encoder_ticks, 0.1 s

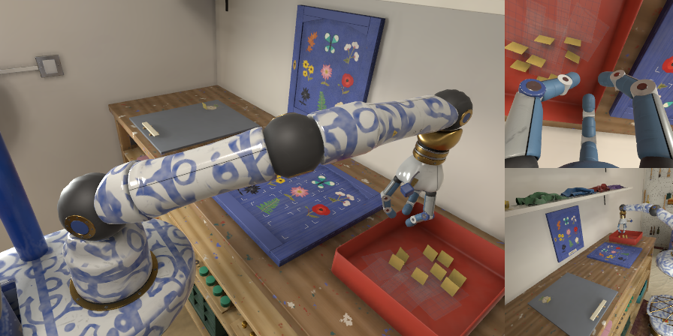R joints 41 65 55 42 -46 89 -81, 630 -242 127, -2 4 -100, 28 96 3, 28, tips 0 -22 146, 19 11 146, -19 11 146. Torso joints 494. Base. Camera 10 -493 593, 51 68 -53, 81 -59 3
2514,2787,2677,2529,1524,3065,1127,28,0,-22,146,19,11,146,-19,11,146,494,0,0,2048

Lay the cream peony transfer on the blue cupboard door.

2380,2787,2622,2499,1584,3084,959,28,0,-21,146,19,11,146,-19,11,146,494,0,0,2048
